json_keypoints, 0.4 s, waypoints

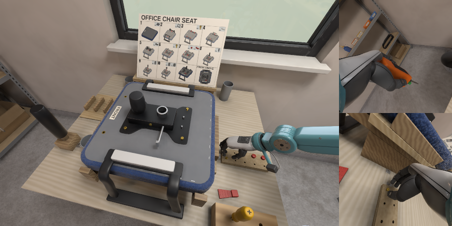R 398 -303 61, 0 0 -100, 65 76 0, 21, tips 15 29 124, 24 66 125, 6 66 125. L 583 599 300, -2 5 -100, -67 -74 -2, 35, tips 22 -21 124, 22 -72 126, 5 -69 125. Base. Camera 153 -11 644, 66 -9 -75, -14 -99 0
{"right": {"points": [397.9, -303.1, 181.5, 384.4, -319.0, 61.5, 411.3, -287.5, 61.5], "thumb": [15.4, 29.2, 124.3], "index": [24.1, 65.7, 125.4], "middle": [6.4, 65.6, 125.3]}, "left": {"points": [585.1, 592.9, 419.6, 564.3, 578.5, 299.1, 601.1, 619.0, 300.4], "thumb": [21.6, -20.6, 124.0], "index": [22.1, -71.5, 125.5], "middle": [5.4, -69.0, 125.0]}, "base": [0.0, 0.0, 0.000]}

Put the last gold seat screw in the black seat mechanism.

{"right": {"points": [397.7, -302.2, 158.5, 386.2, -316.0, 38.5, 409.6, -288.5, 38.5], "thumb": [15.4, 32.9, 123.3], "index": [24.0, 63.7, 125.4], "middle": [6.4, 63.6, 125.3]}, "left": {"points": [584.8, 592.6, 420.9, 569.1, 583.7, 300.6, 595.9, 613.2, 301.5], "thumb": [21.6, -62.6, 107.0], "index": [20.5, -46.5, 117.5], "middle": [5.5, -49.7, 116.6]}}
